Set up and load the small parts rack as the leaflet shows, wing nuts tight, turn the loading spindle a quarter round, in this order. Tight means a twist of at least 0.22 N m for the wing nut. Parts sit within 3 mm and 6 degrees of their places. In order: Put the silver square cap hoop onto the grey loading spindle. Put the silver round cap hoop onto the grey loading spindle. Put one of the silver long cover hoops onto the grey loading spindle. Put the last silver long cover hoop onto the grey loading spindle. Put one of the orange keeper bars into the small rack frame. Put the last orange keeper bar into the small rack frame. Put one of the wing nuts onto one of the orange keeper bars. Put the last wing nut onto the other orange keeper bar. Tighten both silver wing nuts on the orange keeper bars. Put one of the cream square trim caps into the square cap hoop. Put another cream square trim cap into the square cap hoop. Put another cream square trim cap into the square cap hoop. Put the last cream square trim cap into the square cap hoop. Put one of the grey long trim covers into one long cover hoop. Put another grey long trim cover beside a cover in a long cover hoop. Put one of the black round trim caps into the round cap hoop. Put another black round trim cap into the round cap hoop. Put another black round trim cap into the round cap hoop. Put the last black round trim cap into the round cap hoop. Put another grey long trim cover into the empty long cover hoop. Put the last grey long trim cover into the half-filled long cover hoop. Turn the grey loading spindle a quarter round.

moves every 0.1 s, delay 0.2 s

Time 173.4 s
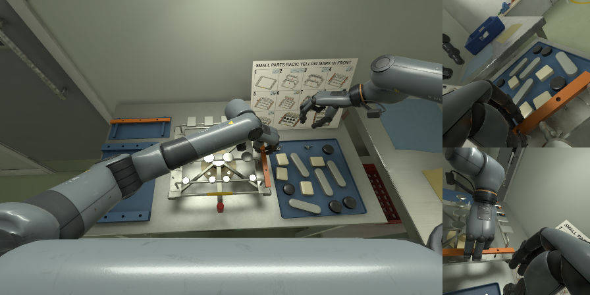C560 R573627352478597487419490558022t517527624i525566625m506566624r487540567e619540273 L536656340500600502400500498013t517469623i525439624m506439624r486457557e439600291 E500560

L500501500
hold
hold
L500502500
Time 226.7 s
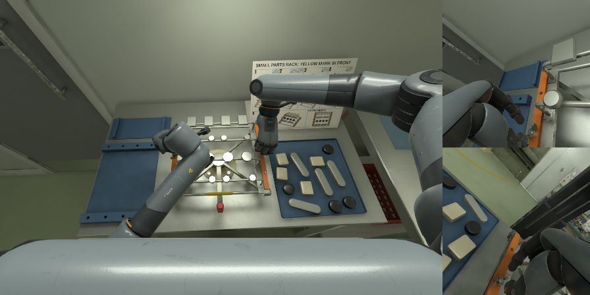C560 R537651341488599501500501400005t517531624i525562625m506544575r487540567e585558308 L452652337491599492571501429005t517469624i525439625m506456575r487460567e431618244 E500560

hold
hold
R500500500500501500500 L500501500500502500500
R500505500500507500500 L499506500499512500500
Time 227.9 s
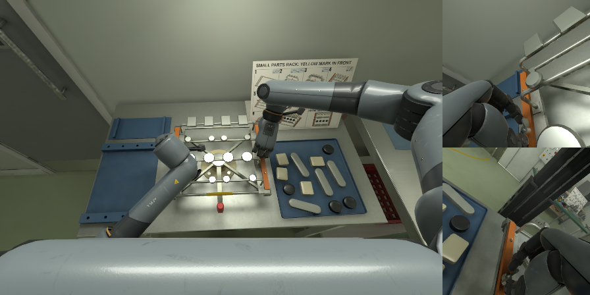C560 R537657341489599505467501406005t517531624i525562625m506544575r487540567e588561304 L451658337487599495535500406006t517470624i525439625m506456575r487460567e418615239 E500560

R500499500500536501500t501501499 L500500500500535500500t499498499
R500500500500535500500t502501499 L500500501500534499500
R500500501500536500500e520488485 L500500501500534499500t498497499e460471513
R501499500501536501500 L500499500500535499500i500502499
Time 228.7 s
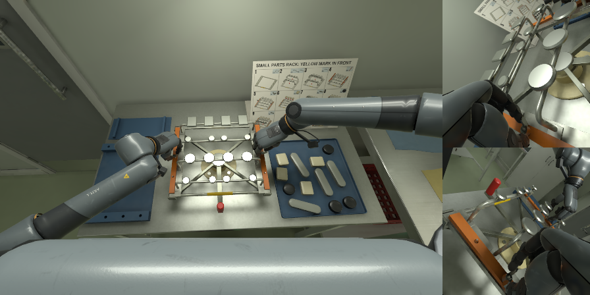C560 R537657342499599512402501482006t514530623i525562625m506544575r487540567e606553292 L452658338489599508440500420007t518470624i525437625m506456575r487460567e388595246 E500560

R496500498499518502500e504497495 L501500500499519499500t499492498i499508498m500500497r500500497
R498500499500514502500t506502500i500498499e519526474 L501499500500514499500t499491498i499509497
R502500500501513500500 L501499499500511500500m500500497r500500497
R503500500501513500500t508506499i500501500e514526475 L501500499500511500500t497492498m500500497r500500497
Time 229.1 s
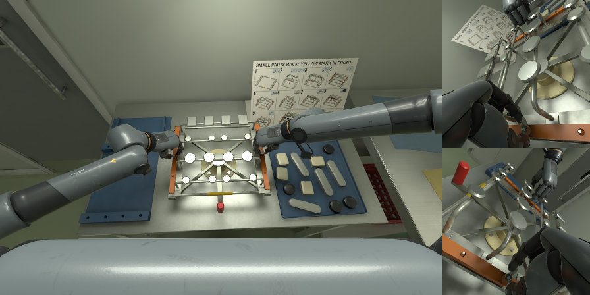C560 R537657341502599512401500514007t514529624i525560625m506544575r487540567e607546292 L452658338492599510418499443007t519470624i525437625m506456574r487460566e381584255 E500560

R501500500501512500500t509505500 L501500499500512500500i500507498m500500497r500500497
R501500500500512500500t509505500 L500499499499511500500
R501500500500516500500t510506500 L501500499499515500500t496491498m500500497r500500497
R501500499500525500500t510506499 L501500499500524500500
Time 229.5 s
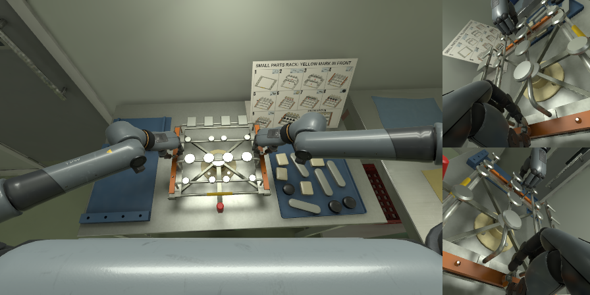C560 R537657342504599512405500531007t514530624i525562625m506544575r487540567e612558282 L451658338494599512410499457007t520471624i525437625m506456570r487460562e379579259 E500560

R501500499500534500500 L500500498500531500500
R501500500501538500500t511506499 L500500498499535500500t496492498m500500497r500499498
R501500500501533500500t512506499 L501500498499531499500t495493498i499507498
R501500500501519500500 L501500498499517499500m500499498
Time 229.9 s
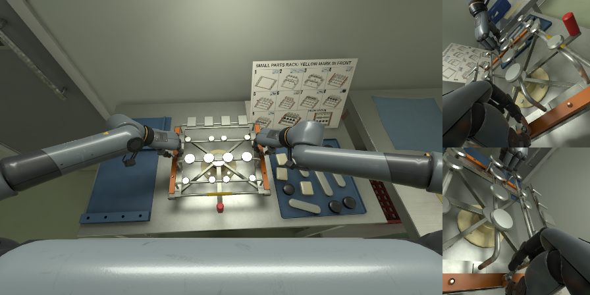C560 R537657341508599509419500559006t514530624i525562625m506544575r487540567e614571271 L451658338497599513401499486008t520470624i525437625m506456567r487460559e379573268 E500560

Rt513507498 Lt496492498r500499500
Ri500498500 L500500498500502500500m500500501
R501500500500503499500t514507498
Ri500497500
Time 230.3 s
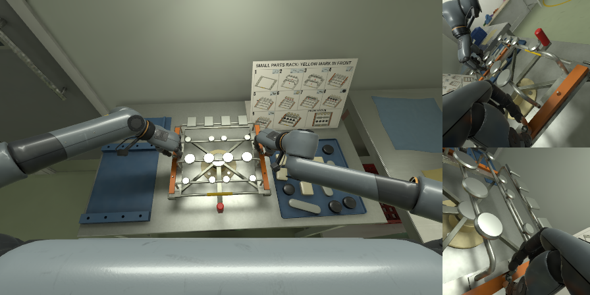C560 R538657341509599508439499579006t514530624i525562625m506544575r487540567e613580264 L452658338501599513401499513009t522471624i525436625m506455565r487459558e382573273 E500560

Rt515507498
Ri500497499
R500500500500495499500t515504498i500501499 L500500498499495500500t496493498
R499499499500478499500t516497499i501508499 L499499498499477501500t495499499i500502499m500500503r500501503
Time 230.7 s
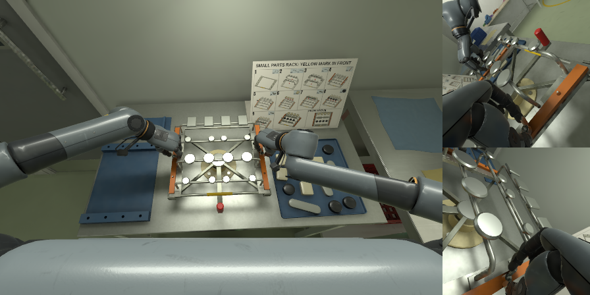C560 R538657341510599508439500580006t515530623i525562625m506544575r487540567e613580264 L452658338501599513401499513008t522471624i525436625m506456566r487458558e382573273 E500560

R499496499500469500500t515489499i502516499 L499496498500468500500t495507500i501493500m500500506r500501505e490501477
R499491499500480501500t512480499i502524499 L499490499501479499500t496511500i501489500m500500506r500501505e493503480
R498482497t506477499i502520499 L499482499t498512500i501489500m500500506r500500506e495499489
R500469498t499482499i501509500 L498469500t499507500m500500504r500501504
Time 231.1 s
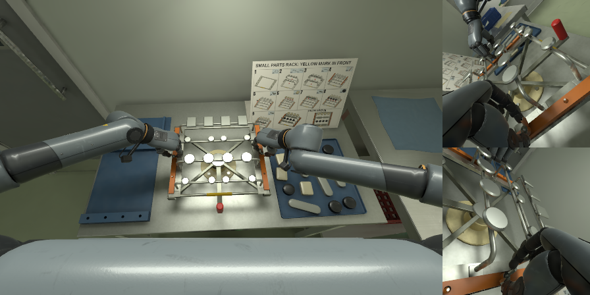C560 R538657342508599511420500560013t524527623i526569624m506544575r487540567e614572269 L451658338497599512401498486009t519471624i525436625m506456569r487459561e379573267 E500560

R503461499500502500500t492493501i500501501 L497459500499498499500t500502500i500498500
R511463496499506500500t488501501i500497501 L489453504497495498500
R519477489498512501500 L477457506494491497500
R530502482498519502500t494503500 L458469510490485493500
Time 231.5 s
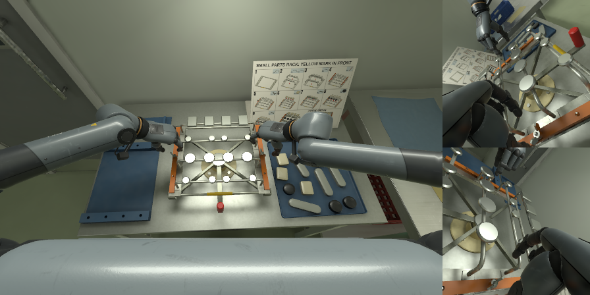C560 R538645341507599511417499556044t528504622i527586624m506544575r487540567e618562271 L451645338497599512402500479025t517482624i526425625m506456575r487460566e376568265 E500560

R538524476498525502500t497501500 L444481513486479490500
R543537473498528502500 L438488515486477488500
R545542472498529503500 L441491514488478487500
R545544472498529503500e500519459 L456494510491483490500
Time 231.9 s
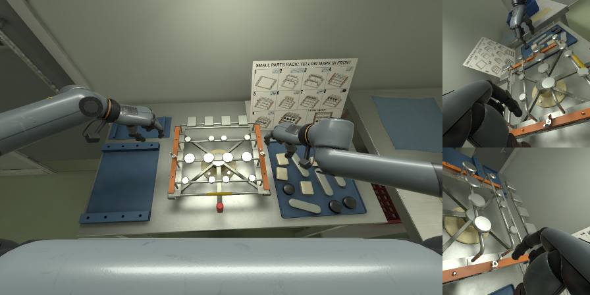C560 R550644334507600507434500575040t518508623i527584625m506544575r487540567e622559258 L435631342506600499409505459024t517482624i526426625m506456575r487460566e372556260 E500560

R546543471499529503500 L473496507494489493500
R545542472499528503500 L488498503
R540537474500525503500
R530528480500519502500 L500500500
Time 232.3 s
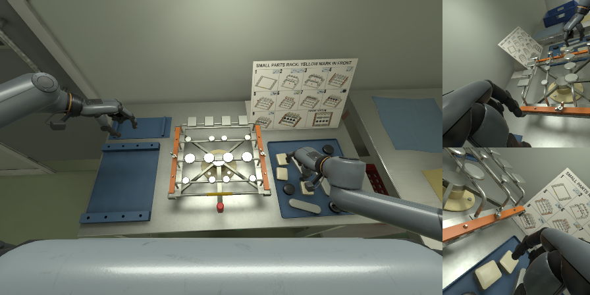C560 R569661322504600502472500596040t517508623i527584625m506544575r487540567e623566240 L416628346523597489424511436024t517482624i526426625m506456575r487460566e371553256 E500560

R519518487500512500500
R508509495500506500500
R502503499
hold
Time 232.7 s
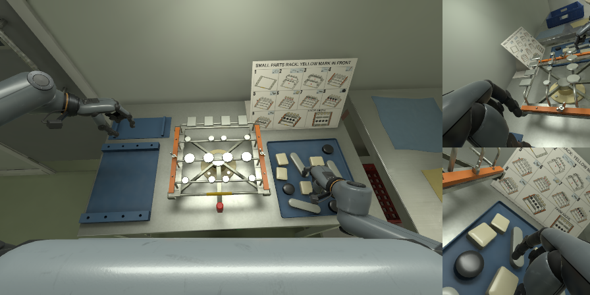C560 R582674314500600501500499600040t517508623i527584625m506544575r487540567e619574227 L415628346523597489424511435024t517482624i526426625m506456575r487460566e371554257 E500560

hold
hold
hold
L500500499
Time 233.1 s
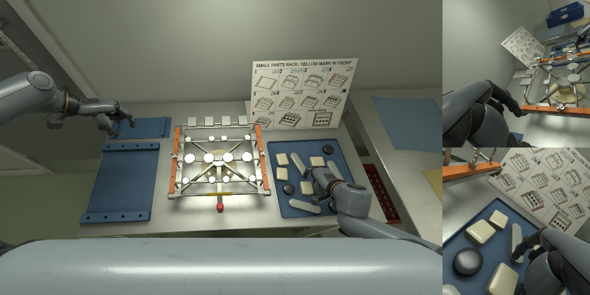C560 R582674313500600501502499600040t517508623i527584625m506544575r487540567e619574226 L415628346523597489424510435024t517482624i526426625m506456575r487460566e371554256 E500560

L500500499
hold
hold
Ri500501500
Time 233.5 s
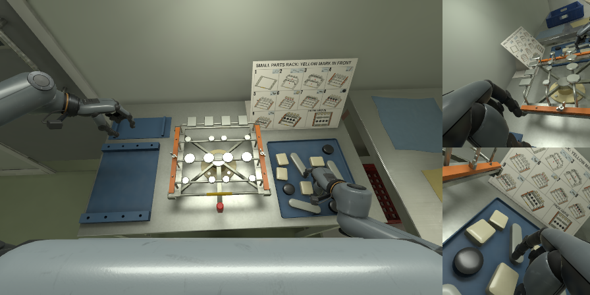C560 R582674313500600501502499600040t517508623i527584625m506544575r487540567e619574226 L416628346523597489424511435024t517482624i526426625m506456575r487460566e371553256 E500560

Rt500497501i500505501m500500507
Rt500490501i501509501m500507526
Rt500484500i502517500m500532544
Rt500483498i502516498m500555541
Ri501509499m500551524
Ri500504498m500535506
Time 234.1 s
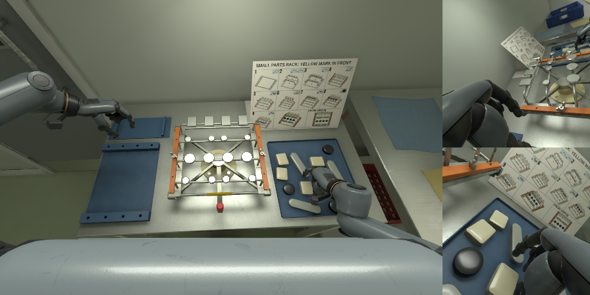C560 R582674313500600501502499600057t517499624i528595626m506550601r487540567e619574226 L415628346523597489424510435024t517482624i526426625m506456575r487460566e371553256 E500560

Rm500516500
Ri500503499
Rt500503501i499493501m500495500
R500501500500499500500t500508502i499486502m500489500
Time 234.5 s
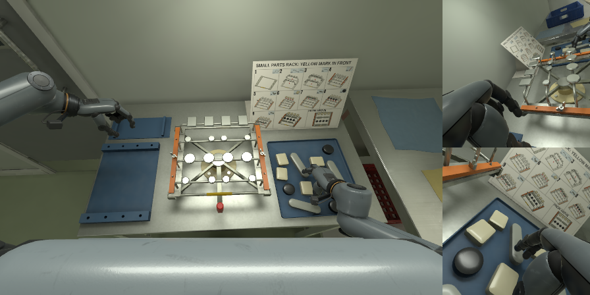C560 R582674313500600501502499600096t516488622i529604624m506604625r487540567e619574226 L415628346523597489424510435024t517482624i526426625m506456575r487460566e371553256 E500560

R499502500t500510502i499485501m500489500
R499503500500499500500t500511501i499488500m500489500
R500503500t500511500i500496500m500489500
R501503500t500509500i500495500m500495500
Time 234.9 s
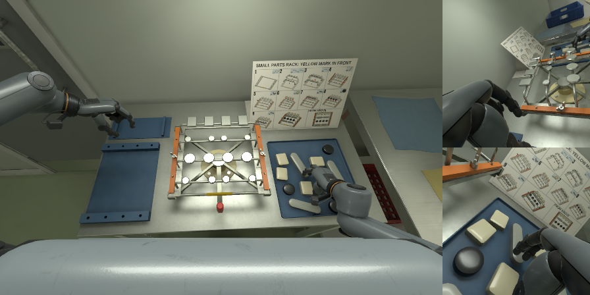C560 R582675313500600501501499600084t517494624i528593625m506596625r487540567e619575226 L416628346523597489424511435024t517482624i526426625m506456575r487460566e371553256 E500560

R500503500t500507500m500495500
R500502500t500501500m500499500r500500499
R500504500t500498500i500499500r500499500
R500508500t500502500m500499500r500499500
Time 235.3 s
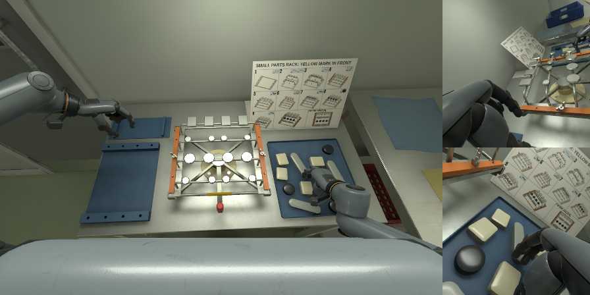C560 R582676313500600500500500600064t517506624i527586625m506588625r487540567e618576226 L415628346523597489424510435024t517482624i526426625m506456575r487460566e371553256 E500560

R500512500t500502500i500498500m500498500r500500499
R500511500t500507500i500496500m500496499r500500497
R499508499t500500499i500501500m500500499r500501500
R499504499t500500499i500502500m500501500
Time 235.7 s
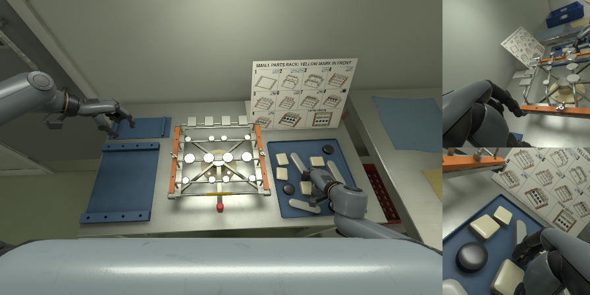C560 R582679313500600501500499600062t517507624i527585625m506586625r487540566e617579226 L416628346523597489424511435024t517482624i526426625m506456575r487460566e371553256 E500560

hold
Rr500500501
hold
Rt500505500i500496500m500497500
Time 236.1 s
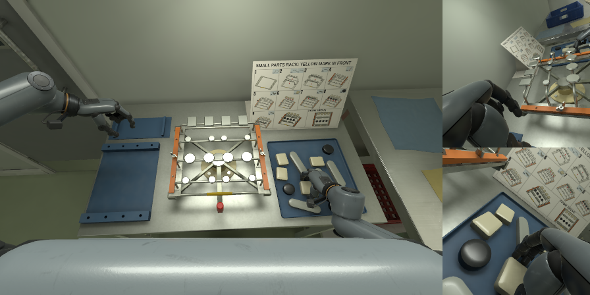C560 R582681313500600501500499600060t517508623i527585625m506585624r487541566e616581225 L416628346523597489424511435024t517482624i526426625m506456575r487460566e371553256 E500560

Rt500506500i500495500m500495500
Rt500506500
Rt500505500i500495500m500495500
Rt500505500i500495500m500495500
Rt500500501m500501500
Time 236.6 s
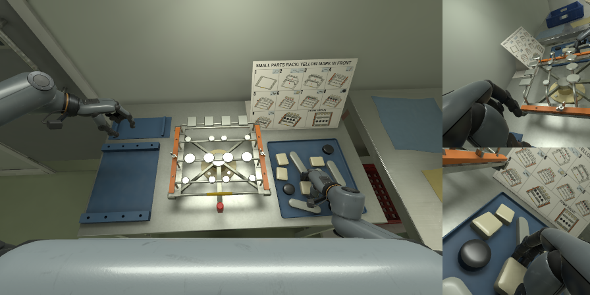C560 R582681313500600501500499600053t517512623i527582625m506581624r487540567e616580225 L416628346523597489424511435024t517482624i526426625m506456575r487460566e371553256 E500560

Rt500502500i500499500m500499500
R501502499t501507500i500498500m500498500r500500498
R501500499r500500497
R501494499t501508500i500497500m500497500e504493503
R498484501m500496499r500500497e508486505
R490471506r500500497e511480509
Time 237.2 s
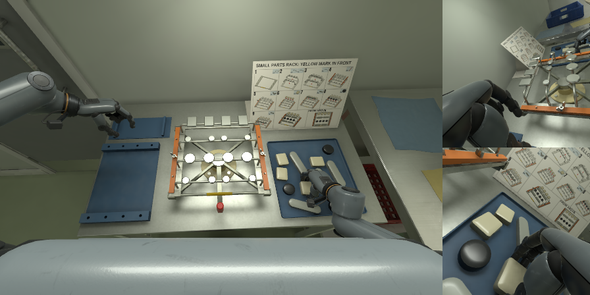C560 R582681313500600501500499600051t517513624i527580625m506580625r487540565e616580225 L416628346523597489424511435024t517482624i526426625m506456575r487460566e371553256 E500560

R479463511
R466460517t500507499r500500497
R457462521 L500500500
R452463524500499500500
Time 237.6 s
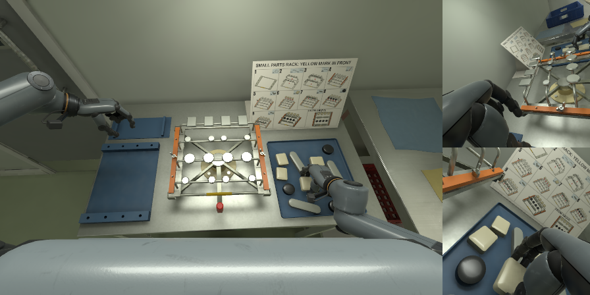C560 R577670316500600501500499600050t517513624i527580625m506580624r487540562e620573229 L415628346523597489424510435024t517482624i526426625m506456575r487460566e371553256 E500560

R452464524r500501498
R452464524499499500500e490519534
R451465524e485523538
R449469525500499500500e478528541
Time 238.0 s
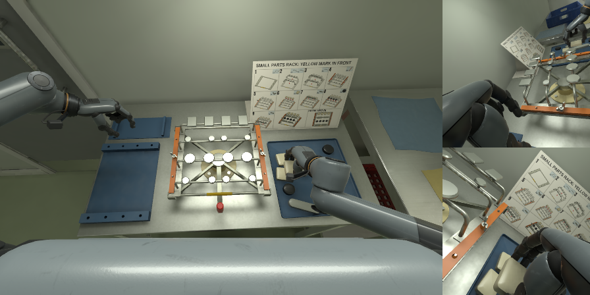C560 R558654325500600501500499600050t517513624i527580625m506580624r487541559e619577239 L416628346523597489424510435024t517482624i526426625m506456575r487460566e371553256 E500560

R447477525500499500500e471530543
R446487527500499500500
R443494528500499500500
R441498528500499500500
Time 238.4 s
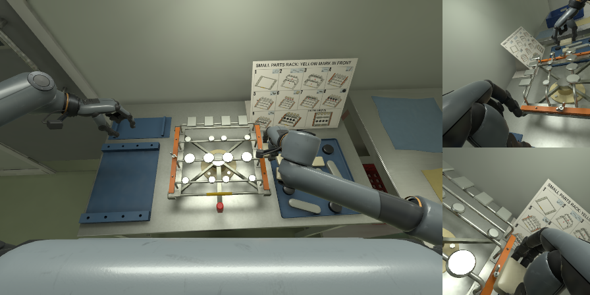C560 R537642336500600500499500600050t516513623i527580625m506580624r487541558e610589257 L416628346523597489424510435024t517482624i526426625m506456575r487460566e371553256 E500560

R442499528e452515542
R441499528e450508540
R442499528501499500500e448504536
R442500528e446499532
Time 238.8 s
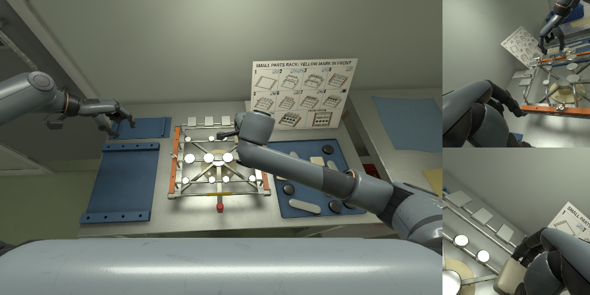C560 R512640348501600500498500600050t516513623i527580625m506580624r487541558e589599276 L416628346523597489424510435024t517482624i526426625m506456575r487460566e371553256 E500560

R443501528500499501500e446495528
R444501527e446491524
R451502524e451489519
R463501518
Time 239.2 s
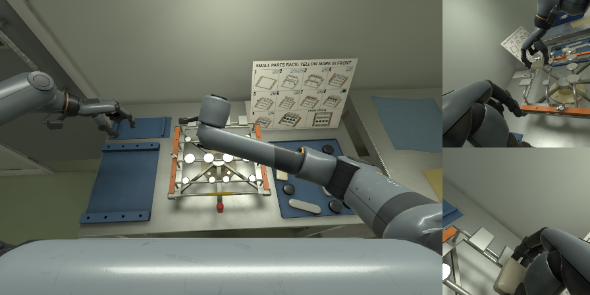C560 R487640360501600500497501600050t516513623i527580625m506580624r487541558e566598290 L416628346523597489424510435024t517482624i526426625m506456575r487460566e371553256 E500560

R478501511
R491502505501500501500
hold
hold
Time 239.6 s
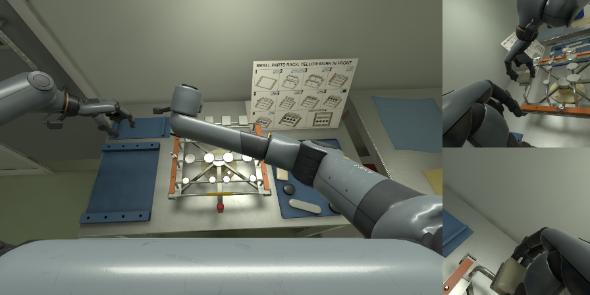C560 R471641368501600499497501600050t516513623i527580625m506580624r487541558e549594296 L416628346523597489424511435024t517482624i526426625m506456575r487460566e371553256 E500560

hold
hold
R500502500501500499500
R501505499
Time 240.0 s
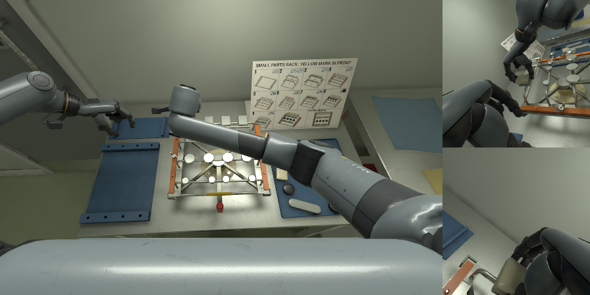C560 R470641369500600500497500600050t516513623i527580625m506580624r487541558e548594297 L416628346523597489424510435024t517482624i526426625m506456575r487460566e371553256 E500560

R501507499501500499500
R501507499
R500507500
R500508500
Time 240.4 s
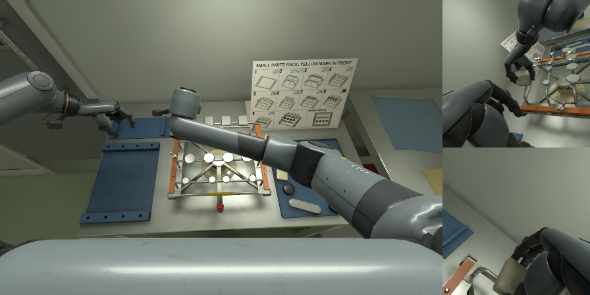C560 R470643369502600501497499600050t516513623i527580625m506580624r487541558e548594296 L416628346523597489424511435024t517482624i526426625m506456575r487460566e371553256 E500560

hold
hold
R500500500
hold
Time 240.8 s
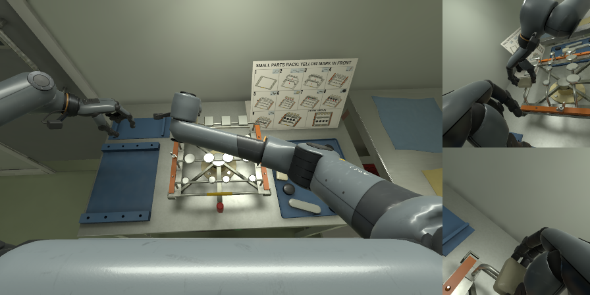C560 R470646369502600501497499600050t516513623i527580625m506580624r487541558e547595295 L416628346523597489424511435024t517482624i526426625m506456575r487460566e371553256 E500560

Rt500505500m500498500r500501500
R500499500t500502500i500499500m500499500r500501500
Rt500499500i500501500m500501500r500499500
Rt500499500i500502500m500501500r500499500
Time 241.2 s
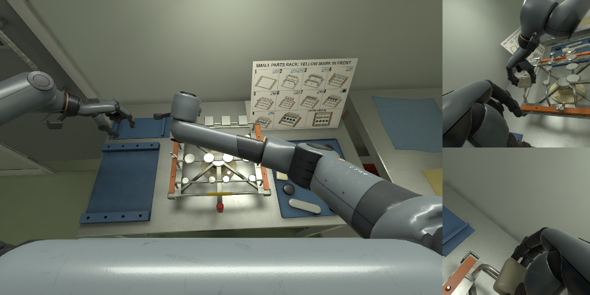C560 R470646369502600501497499600050t516513623i527580625m506580624r487542558e547595296 L416628346523597489424511435024t517482624i526426625m506456575r487460566e371553256 E500560

Rt500498500i500502500m500502500
Rt500498500i500503500m500503500
R500498500t500495500i500505500m500505500r500500501
R500494500t500496500i500504500r500499505
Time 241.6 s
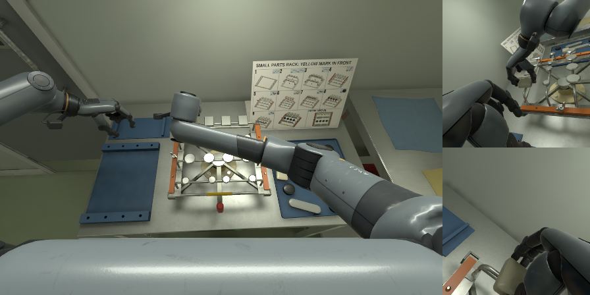C560 R470646369502600501497499600053t516511624i527582625m506581625r487541558e547595296 L416628346523597489424511435024t517482624i526426625m506456575r487460566e371553256 E500560

R502488499r500499506
R509482498r500499506
R519479495500499500500t501500500r500500504
R535485492e536503496
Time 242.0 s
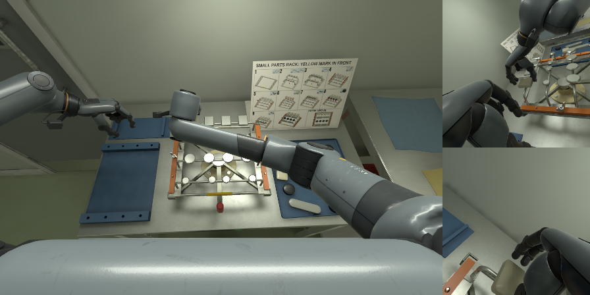C560 R470643369502600502497499600062t516507624i527586625m506586625r487540562e548595296 L416628346523597489424511435024t517482624i526426625m506456575r487460566e371553256 E500560

R548494489499499500500e547505489
R557501487499498500500r500500501e553506482
R559505485e555505477
R560506485500498500500e554501473
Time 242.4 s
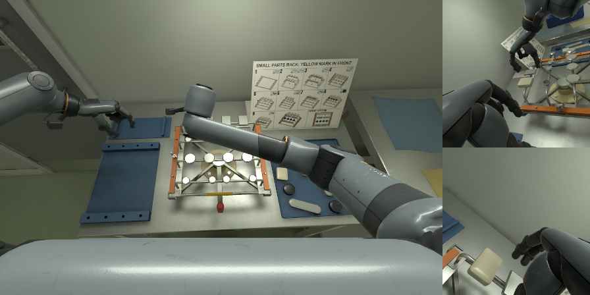C560 R484637365502600502495498600062t517507624i527586625m506586625r487540566e562596294 L416628346523597489424511435024t517482624i526426625m506456575r487460566e371553256 E500560

R559505485499498500500e552496471
R560505486499498500500e550492469
R560506485499498500500e548488466
R557509486e543485466
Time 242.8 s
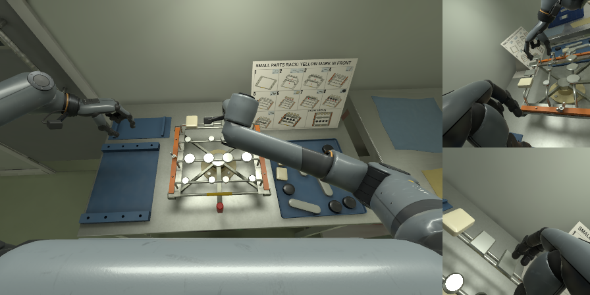C560 R509639359501600502492498600062t517507624i527586625m506586625r487540567e585597283 L416628346523597489424511435024t517482624i526426625m506456575r487460566e371553256 E500560

R555514487500499500500e537483466
R549524488500498500500e529485468
R545534488
R541542490499499500500
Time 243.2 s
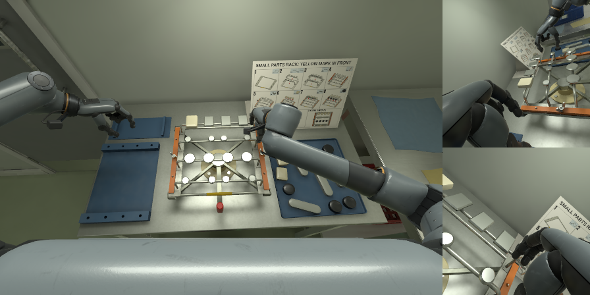C560 R533643353501600501489499599062t517507624i527586625m506586625r487540567e604591268 L416628346523597489424511435024t517482624i526426625m506456575r487460566e371553256 E500560

R539546490
R537546491500499500500
R533542491
R525531493501499500500
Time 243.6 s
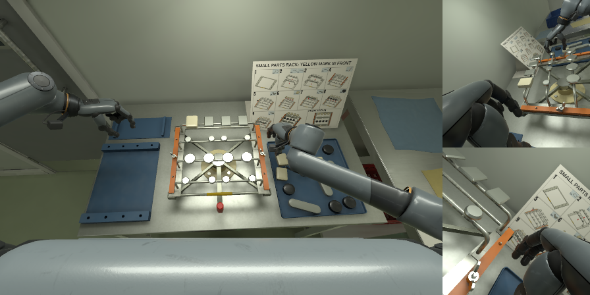C560 R552659348501600500487500599062t517507624i527586625m506586625r487540567e610588257 L416628346523597489424511435024t517482624i526426625m506456575r487460566e371554256 E500560

R516521495
R507510498500500500500
hold
hold
